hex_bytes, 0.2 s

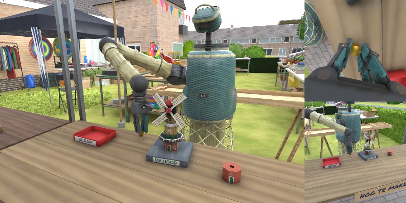R -65 380 928, 0 100 -1, -84 0 -54, 25. Camera 437, -1 25 97, 100 2 0

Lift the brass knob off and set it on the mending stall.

7EC8008C180580082DDE1
